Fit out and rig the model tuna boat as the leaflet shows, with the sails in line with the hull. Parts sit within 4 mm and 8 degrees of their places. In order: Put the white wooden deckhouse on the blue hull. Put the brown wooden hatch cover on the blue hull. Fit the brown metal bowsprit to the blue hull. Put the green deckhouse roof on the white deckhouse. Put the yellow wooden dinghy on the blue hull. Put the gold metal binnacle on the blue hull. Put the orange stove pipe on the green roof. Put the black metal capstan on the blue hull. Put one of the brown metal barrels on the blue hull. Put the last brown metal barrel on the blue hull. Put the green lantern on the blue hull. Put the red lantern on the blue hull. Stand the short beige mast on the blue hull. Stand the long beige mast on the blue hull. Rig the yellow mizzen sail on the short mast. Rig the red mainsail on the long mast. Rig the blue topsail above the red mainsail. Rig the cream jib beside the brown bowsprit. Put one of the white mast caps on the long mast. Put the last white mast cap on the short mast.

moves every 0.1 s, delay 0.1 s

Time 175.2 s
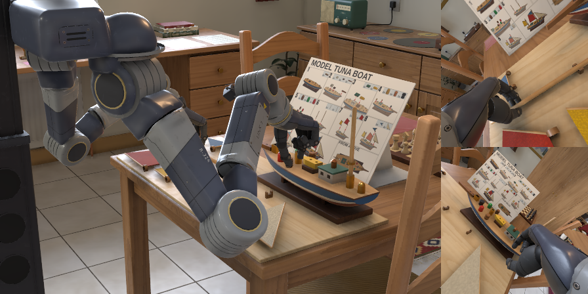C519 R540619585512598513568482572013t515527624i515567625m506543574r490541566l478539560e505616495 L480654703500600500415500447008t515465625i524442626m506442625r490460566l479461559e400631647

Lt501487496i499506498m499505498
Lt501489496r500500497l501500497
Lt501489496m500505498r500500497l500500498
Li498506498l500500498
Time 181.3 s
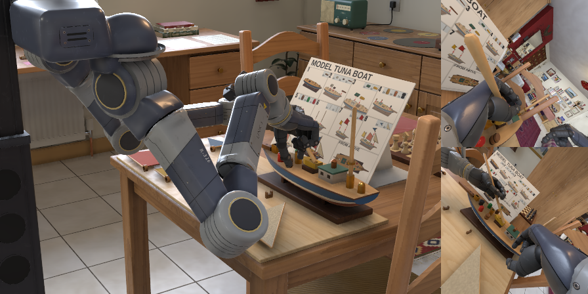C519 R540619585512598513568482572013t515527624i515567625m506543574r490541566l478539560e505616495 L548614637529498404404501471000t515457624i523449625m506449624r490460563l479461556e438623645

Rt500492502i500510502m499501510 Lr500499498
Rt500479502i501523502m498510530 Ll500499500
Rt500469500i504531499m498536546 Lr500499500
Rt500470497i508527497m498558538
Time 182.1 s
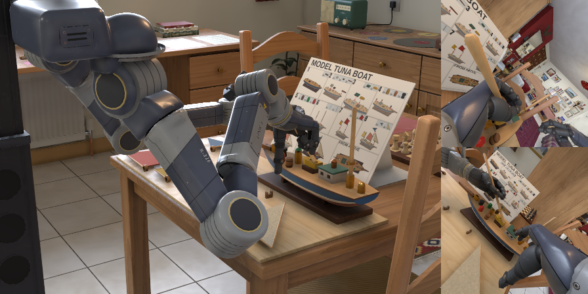C519 R540619585512598513568482572096t515489623i523605624m506599625r490541566l478539560e505616495 L548614637529498404404501471000t515458624i524449625m506449625r490459560l479459555e438623645

R499497503500501501500t500502501i501498501m500500501
R499491511501502502500
R499491511502501502500m500498500
hold
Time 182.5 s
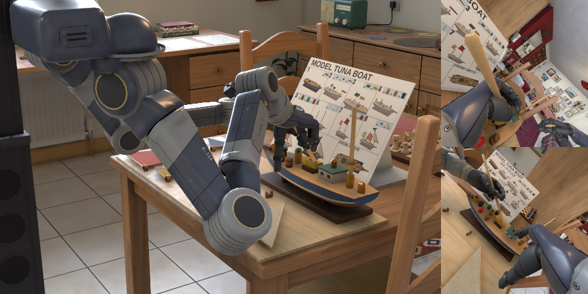C519 R540617587511599513569483570096t515489623i524604625m506604626r490541566l478539560e507615497 L548614637529498404404501471000t515458624i524449625m506449625r490459560l479459555e438623645

hold
Rt500502501
R499499500t500510501i500491500m500491500
R499498502t500512500i500488500m500488500
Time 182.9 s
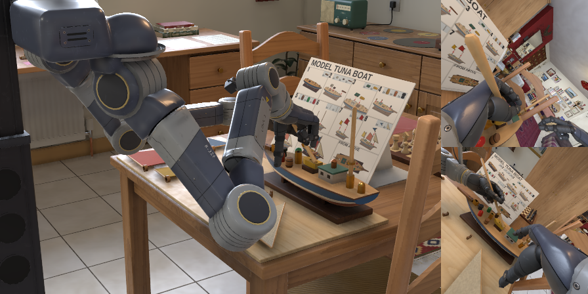C519 R540616588510598514569483570096t515491624i524603625m506604625r490541566l478539560e508614498 L548614637529498404404501471000t515458624i524449625m506449625r490459560l479459555e438623645

Rt500510500i500489500m500488500
R499498502t500509500i500489500m500488500
R499498501500501501500t500512500i500488500m500488500
R499498501t500512500i500489500m500488500
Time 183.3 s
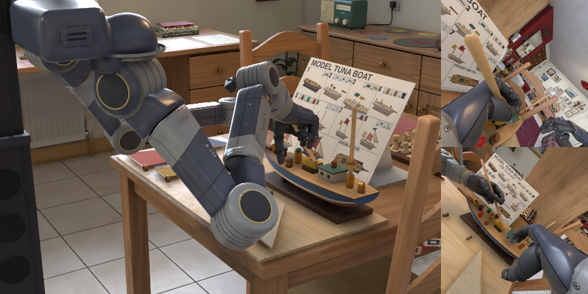C519 R540616589510598514569483570069t515504625i524589626m506589625r490541566l478539560e509614499 L548614637529498404404501471000t515458624i524449625m506449625r490459560l479459555e438623645

R499498502t500510500i500496500m500495500
R499498502t500502500i500498500m500497500
R499498501501500500500i500498500m500498500
R499498501t500502499i500496499m500497499r500500499l501501499
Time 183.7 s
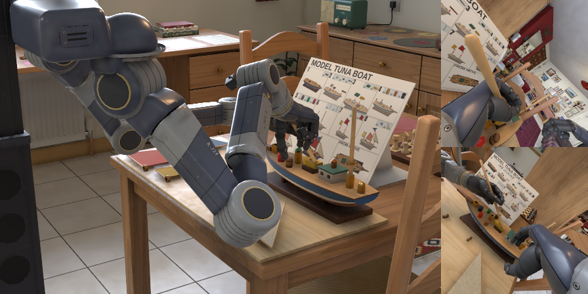C519 R540615590509599514570484570047t515517625i524579626m506579625r490541566l478539560e510613499 L548614637529498404404501471000t515458624i524449625m506449625r490459560l479459555e438623645

R499498502t500501500i500498500m500499500
R499498502t500498500i500503500m500503500
R499498501500501500500t500494500i500507500m500507500r500500501l500500501
R499498501t500496500i500504500m500504500
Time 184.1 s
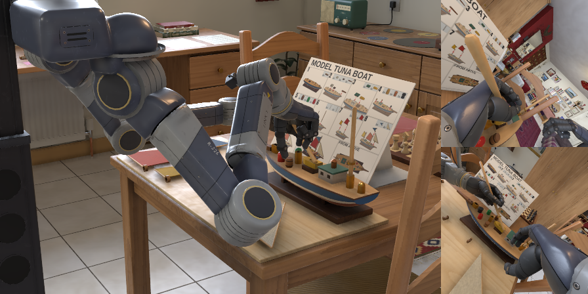C519 R540615591509598515570483570046t515516625i524577625m506577625r490541565l479539559e511613500 L548614637529498404404501471000t515458624i524449625m506449625r490459560l479459555e438623645

R499498502t500493500i500506500m500506500
R499498502500500501500t500496500i500503500m500503500
R499498502t500494500i500506500m500506500
R499498502t500497500i500503500m500503500
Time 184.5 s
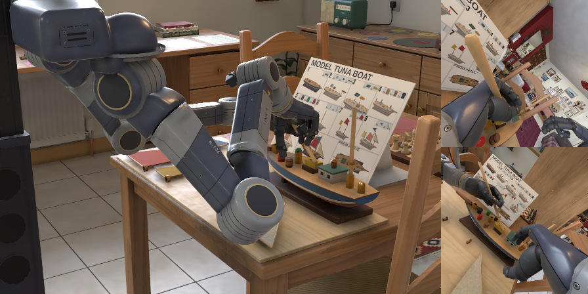C519 R540614591508599515571484569060t515509625i524584625m506584625r490541566l479539560e512613501 L548614637529498404404501471000t515458624i524449625m506449625r490459560l479459555e438623645

R499498501t500495500i500505500m500505500
R499498501501501500500
R499498501t500494500i500505500m500505500
R499498502
